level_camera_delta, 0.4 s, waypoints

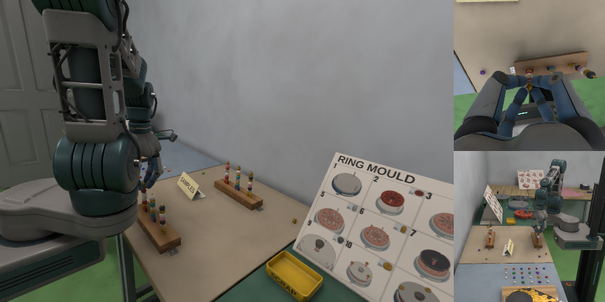R -236 315 607, 0 100 0, -22 0 -97, 18, tips 0 -19 157, 18 0 157, 0 18 158, -18 0 158. Base. Camera 442, 2 31 95, 100 -7 0

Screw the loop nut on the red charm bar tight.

R500500500500502500487t500507500i496500500m500494500r507500500 B500500500
